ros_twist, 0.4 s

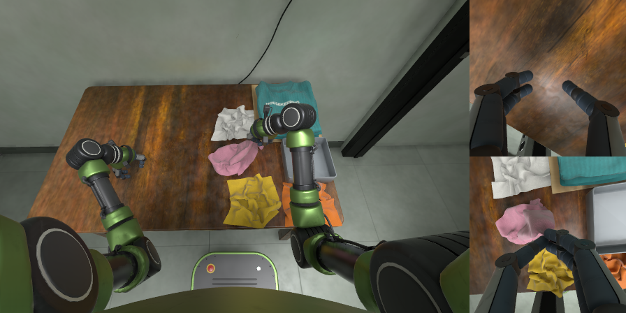R 543 -89 203, 29 4 -96, -1 -100 -5, 0, tips 0 -7 145, 12 3 147, -12 3 147. L 479 403 92, 8 9 -99, 60 -80 -2, 44, tips 0 31 146, 12 -30 147, -12 -30 147. Base. Head 0 60. Camera 100 1 859, 50 0 -87, 0 -100 0

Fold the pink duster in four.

right_twist: {linear: {x: 0.011, y: 0.028, z: 0.053}, angular: {x: 0.03, y: -0.07, z: -0.07}}
right_gripper: {position: 0.000}
right_thumb: {thumb_x: 0.000, thumb_y: -0.003, thumb_z: 0.002}
right_index: {index_x: 0.000, index_y: 0.002, index_z: 0.002}
right_middle: {middle_x: 0.000, middle_y: 0.000, middle_z: 0.000}
left_twist: {linear: {x: 0.000, y: 0.000, z: 0.000}, angular: {x: 0.00, y: 0.00, z: 0.00}}
left_gripper: {position: 0.044}
left_thumb: {thumb_x: 0.000, thumb_y: 0.000, thumb_z: 0.000}
left_index: {index_x: 0.000, index_y: 0.000, index_z: 0.000}
left_middle: {middle_x: 0.000, middle_y: 0.000, middle_z: 0.000}
cmd_vel: {linear: {x: 0.000, y: 0.000}, angular: {z: 0.000}}
head: {pan: 0.00, tilt: 0.00}
